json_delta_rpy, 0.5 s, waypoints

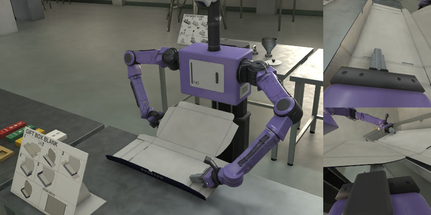R 227 -197 850, 30 95 -1, 93 -30 -21, 0. L 502 154 819, 3 -90 -43, -100 -3 -1, 0. Base. Camera 1508 856 1776, -69 -58 -44, -61 79 -8

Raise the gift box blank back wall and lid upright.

{"right": {"position": {"x": 98.4, "y": 2.9, "z": 52.0}, "rotation": {"roll": -15.1, "pitch": -7.3, "yaw": 8.1}}, "left": {"position": {"x": -1.2, "y": 1.1, "z": -12.9}, "rotation": {"roll": 1.6, "pitch": 0.6, "yaw": -0.1}}}
